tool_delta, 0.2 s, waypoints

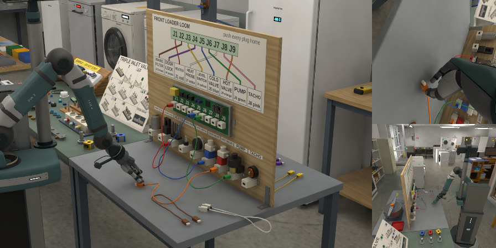R -191 972 2089, 62 71 -33, 16 30 94, 8, tips 14 30 124, 16 63 125, 6 43 74. Base. Camera 995, 0 33 94, 100 1 0

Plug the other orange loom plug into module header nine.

R502498501500500501499t501500500i500501500m500500500 B500500500
